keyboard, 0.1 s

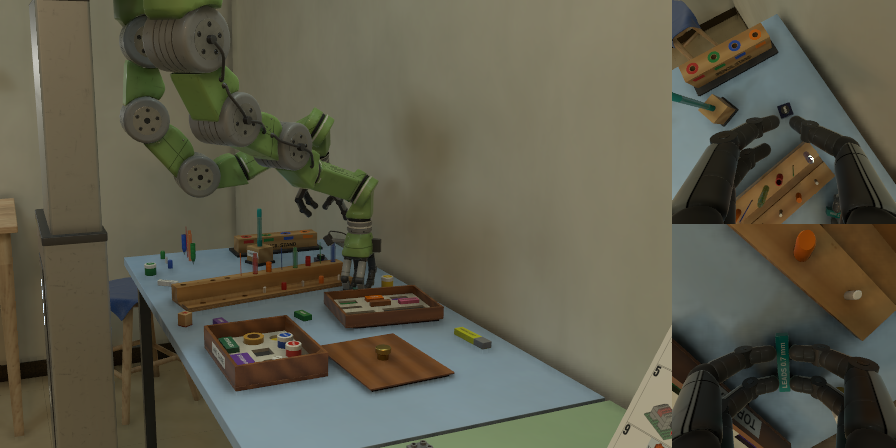R 59 567 1825, 0 100 0, 33 0 95, 12, tips 18 -15 130, 18 13 131, -18 13 131, -18 -13 131. L -42 402 2015, 2 89 46, 99 6 -15, 10, tips 18 13 147, 18 -13 147, -18 -23 146, -18 74 147. Base. Camera 572, 0 21 98, 100 -1 0

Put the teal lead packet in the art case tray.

R> x4 thumb 0 -1 0 index 0 3 0 middle 0 5 0 ring 0 -4 -1 L> x1
